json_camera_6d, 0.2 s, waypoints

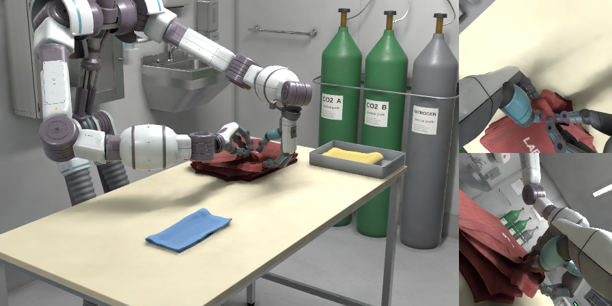R 56 -13 2277, 62 47 63, 19 -87 46, 0, tips 22 47 154, 31 64 155, 6 63 155. L 123 8 2267, -64 44 63, -49 -87 11, 33, tips 21 -31 153, 30 -85 154, 6 -84 154. Base. Camera 764, 0 -96 -29
{"right": {"position": [0.056, -0.013, 2.277], "rotation": [-0.760, 0.164, 0.629, 0.194, -0.866, 0.460], "gripper": 0.000, "thumb": [0.022, 0.047, 0.154], "index": [0.031, 0.064, 0.155], "middle": [0.006, 0.063, 0.155]}, "left": {"position": [0.123, 0.008, 2.267], "rotation": [-0.593, 0.233, -0.771, -0.488, -0.865, 0.114], "gripper": 0.033, "thumb": [0.021, -0.031, 0.153], "index": [0.030, -0.085, 0.154], "middle": [0.006, -0.084, 0.154]}, "base": [0.000, 0.000, 0.000]}

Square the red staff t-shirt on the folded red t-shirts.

{"right": {"position": [0.056, -0.013, 2.277], "rotation": [-0.760, 0.164, 0.629, 0.194, -0.866, 0.460], "gripper": 0.000, "thumb": [0.024, 0.068, 0.147], "index": [0.029, 0.049, 0.149], "middle": [0.007, 0.057, 0.151]}, "left": {"position": [0.129, 0.009, 2.262], "rotation": [-0.593, 0.233, -0.771, -0.488, -0.865, 0.115], "gripper": 0.033, "thumb": [0.021, -0.031, 0.153], "index": [0.030, -0.085, 0.155], "middle": [0.006, -0.085, 0.154]}, "base": [0.000, 0.000, 0.000]}
